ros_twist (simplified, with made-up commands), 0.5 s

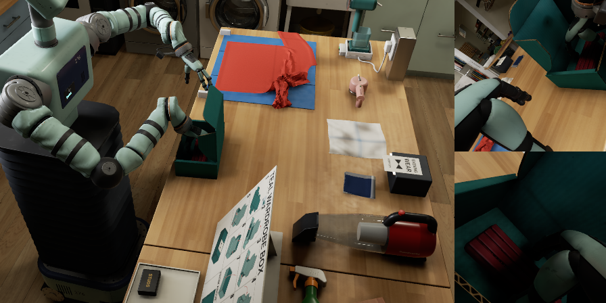R 505 13 919, 0 0 -100, 99 13 0, 71, tips 13 -2 105, 18 81 106, 3 81 106. L 432 234 1034, 13 -6 -99, -91 40 -14, 81, tips 13 10 103, 18 -85 105, 3 -89 105. Base. Camera 845 -1101 1966, -16 73 -67, 97 23 2

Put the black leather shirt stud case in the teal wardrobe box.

right_twist: {linear: {x: 0.000, y: -0.001, z: 0.001}, angular: {x: 0.00, y: 0.00, z: 0.00}}
right_gripper: {position: 0.070}
right_thumb: {thumb_x: 0.000, thumb_y: 0.005, thumb_z: 0.000}
right_index: {index_x: 0.000, index_y: -0.004, index_z: 0.000}
right_middle: {middle_x: 0.000, middle_y: 0.000, middle_z: 0.000}
left_twist: {linear: {x: 0.000, y: -0.004, z: 0.001}, angular: {x: 0.00, y: 0.00, z: 0.00}}
left_gripper: {position: 0.081}
left_thumb: {thumb_x: 0.000, thumb_y: 0.000, thumb_z: 0.000}
left_index: {index_x: 0.000, index_y: 0.000, index_z: 0.000}
left_middle: {middle_x: 0.000, middle_y: 0.000, middle_z: 0.000}
cmd_vel: {linear: {x: 0.000, y: 0.000}, angular: {z: 0.000}}
